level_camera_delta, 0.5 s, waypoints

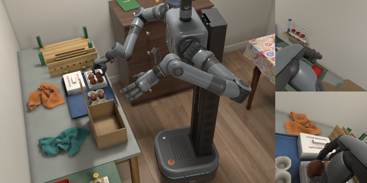R -337 1331 1619, -20 97 -15, -95 -16 26, 22, tips 17 19 124, 26 70 125, 6 45 63, -14 42 57. L -98 970 1082, -75 57 34, 42 1 91, 96, tips 17 13 122, 29 -106 123, 6 -107 125, -18 -107 121. Base. Camera 1456, -4 68 73, 100 6 0

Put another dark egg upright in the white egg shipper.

R486507579501527500484t502510498i499489498m500500500r500499501 L500500500 B500500500
